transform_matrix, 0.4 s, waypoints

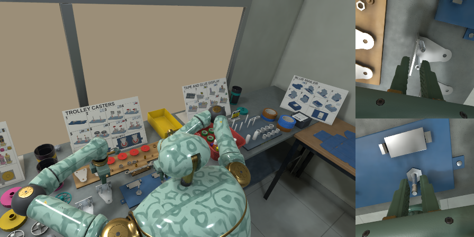R 393 -93 53, 0 0 -100, -3 -100 0, 18. L 501 181 82, -1 1 -100, -100 2 1, 18. Base. Camera -184 315 926, 64 -50 -58, -55 -83 10
right matrix: 1.000 -0.026 0.003 0.393 -0.026 -1.000 0.001 -0.093 0.003 -0.001 -1.000 0.053; gripper: 0.018
left matrix: -0.020 -1.000 -0.009 0.501 -1.000 0.020 0.008 0.181 -0.008 0.009 -1.000 0.082; gripper: 0.018
base: 0.000 0.000 0.000

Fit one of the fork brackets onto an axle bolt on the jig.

right matrix: 1.000 -0.025 0.004 0.394 -0.025 -1.000 0.001 -0.095 0.004 -0.001 -1.000 0.100
left matrix: -0.007 -1.000 -0.002 0.502 -1.000 0.007 0.006 0.182 -0.006 0.003 -1.000 0.046
